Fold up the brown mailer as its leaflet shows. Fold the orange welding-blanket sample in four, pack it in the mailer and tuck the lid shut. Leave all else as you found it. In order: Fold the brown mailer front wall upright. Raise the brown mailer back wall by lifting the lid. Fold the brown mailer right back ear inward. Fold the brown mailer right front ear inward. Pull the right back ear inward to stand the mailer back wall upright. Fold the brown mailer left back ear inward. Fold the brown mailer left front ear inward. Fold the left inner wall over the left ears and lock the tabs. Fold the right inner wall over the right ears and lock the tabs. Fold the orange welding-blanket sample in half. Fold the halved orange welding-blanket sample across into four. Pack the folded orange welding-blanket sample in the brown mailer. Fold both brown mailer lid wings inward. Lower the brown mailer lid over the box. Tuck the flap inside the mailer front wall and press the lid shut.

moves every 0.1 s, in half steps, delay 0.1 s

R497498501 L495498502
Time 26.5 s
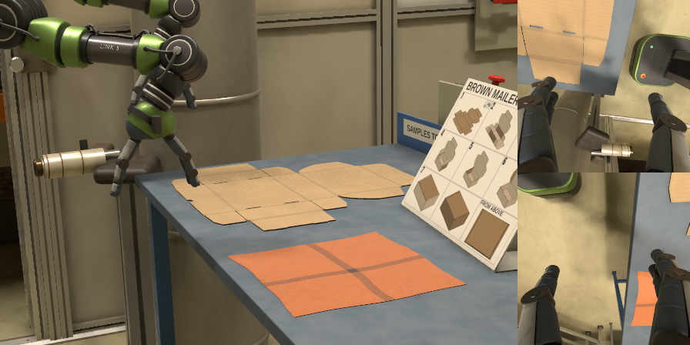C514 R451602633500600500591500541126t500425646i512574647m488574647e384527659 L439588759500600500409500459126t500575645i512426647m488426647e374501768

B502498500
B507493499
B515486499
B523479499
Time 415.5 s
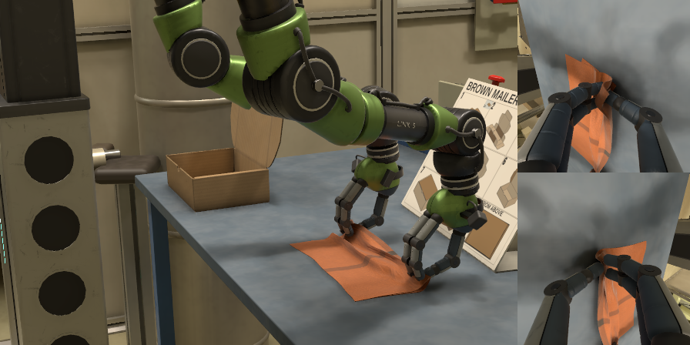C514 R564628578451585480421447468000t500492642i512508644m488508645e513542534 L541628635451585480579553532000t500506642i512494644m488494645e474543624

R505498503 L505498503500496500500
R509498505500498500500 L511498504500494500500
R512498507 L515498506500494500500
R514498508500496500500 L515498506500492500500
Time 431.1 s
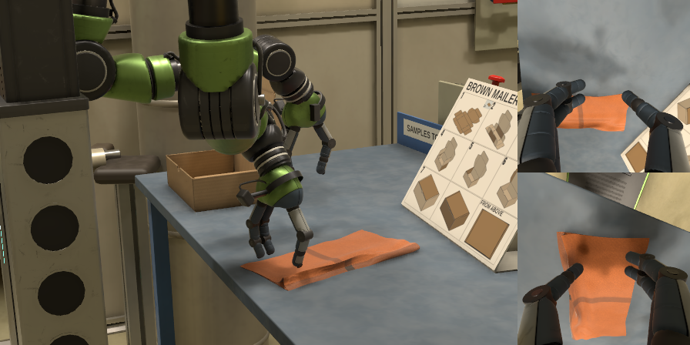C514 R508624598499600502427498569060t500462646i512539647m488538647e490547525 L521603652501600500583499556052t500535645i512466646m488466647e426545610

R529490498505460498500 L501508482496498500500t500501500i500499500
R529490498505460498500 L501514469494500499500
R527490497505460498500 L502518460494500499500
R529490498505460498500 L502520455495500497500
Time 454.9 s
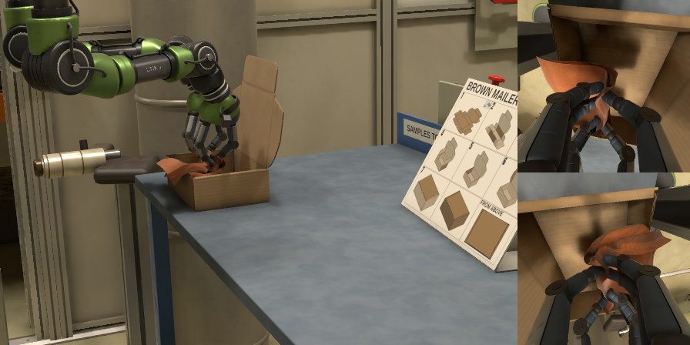C514 R472612718481598510407486466000t500493642i512507644m488508645e408547642 L465612735492598481593515534000t500506642i512492644m488493645e367547745

R518532505503500490500 L518532505503500490500
R518532505503500490500 L517532507503500490500
R518532505504500489500 L517532507504500489500
R517532507505500487500 L517530507505498487500
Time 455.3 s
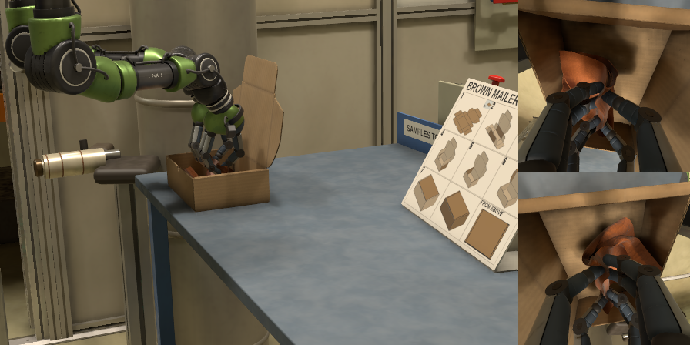C514 R475618719486598512407491465000t500493642i512507644m488508645e409547643 L469618736497598482594509534000t500506642i512492644m488493645e369547745

R515530506507500483500 L515530506507498483500
R515530506507500479500 L515530506509500480500
R516528504510502474500 L517530507509500475500
R518526505510502469500 L518526508510500469500
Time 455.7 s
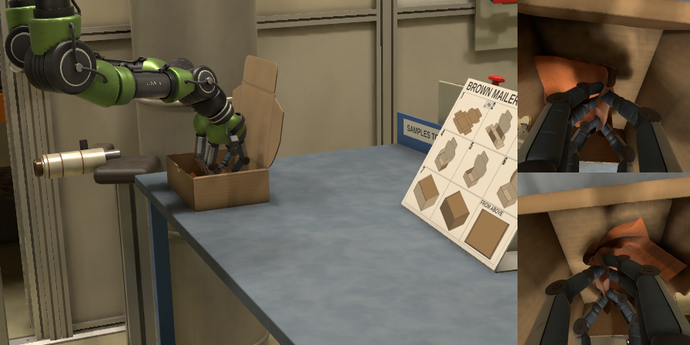C514 R479624720496599515406502465000t500493642i512507644m488508645e409547643 L472624737507599487594498535000t500506642i512492644m488493645e368547745

R519520506513500464500 L518522508513500464500
R519516506514500462500 L518516508514500462500
R515512506514498467500 L515510506512500466500
R511506504511500472500 L511506504509500471500
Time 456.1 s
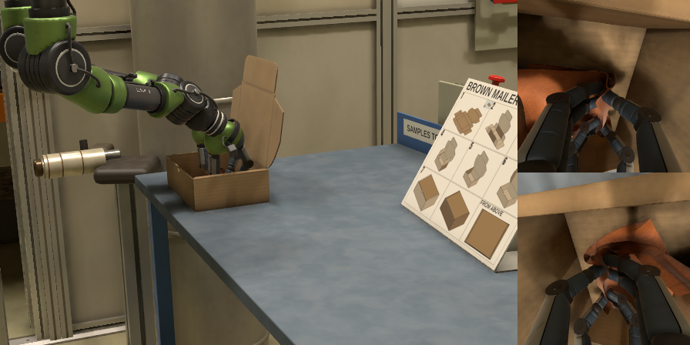C514 R483627722517596523409524467000t500493642i512507644m488508645e407547640 L476627739527596494591476534000t500506642i512492644m488493645e365547745

R506504501 L506502501
R504502500502500492500
hold
L500500500501500498500
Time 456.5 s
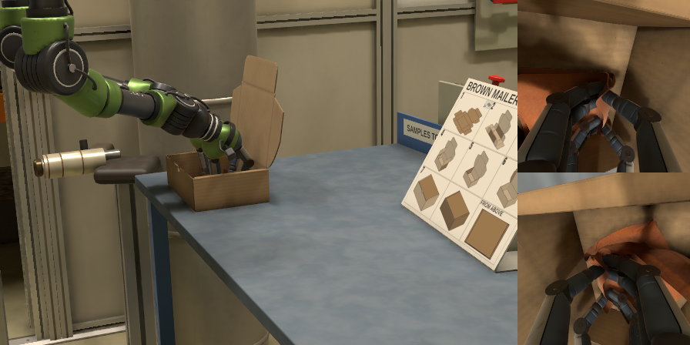C514 R484628722526593526412534467000t500493642i512507644m488508645e406547639 L478628739537593497588466533000t500506642i512492644m488493645e363547745

hold
hold
hold
R498500499501500498500 L500498500501500498500
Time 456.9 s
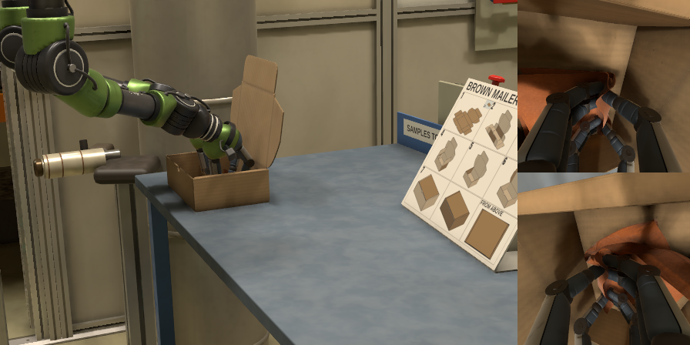C514 R484628722526593526412534467000t500493642i512507644m488508645e406547639 L478628739537593497588466533000t500506642i512492644m488493645e363547745

R500498500502500496500t500509496i500493497m500492497 L500498500502500496500t500491496i500508497m500508497
R501498498502500492500t500498501i500502500m500502500 L502496501504500493500t500503501i500499500m500498500
R503496499503500490500t500490503i500509502m500508502 L502496501503500490500t500510503i500493502m500492502
R503494499504500489500t500485504i500513503m500512502 L502494501503500490500t500515503i500488502m500488502
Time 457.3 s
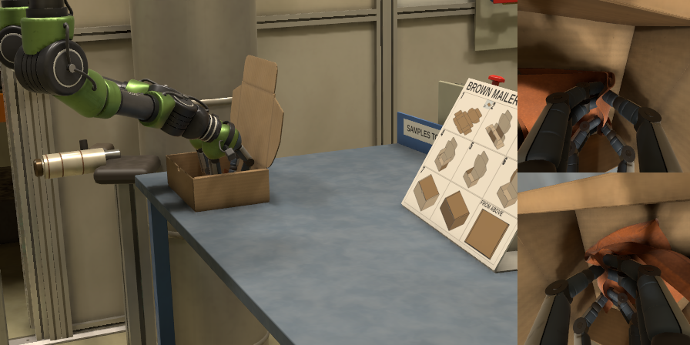C514 R484627722528592527413537467000t500492642i512508644m488509645e406547639 L478627739540592498587463532000t500507643i512491645m488492645e363547745

R503492499504500489500t500488503i500511503m500509502 L502492501504500489500t500511503i500492502m500491502
R503490499504500489500t500491501i500514502m500508501 L502488501504500489500t500509501i500491501m500492501
R503486499504502489500t500497500i500512501m500504500 L501486498504500489500m500496500
R502480501505502491500t500497500i500512501m500504500 L501480498503500490500t500504500i500495500m500496500
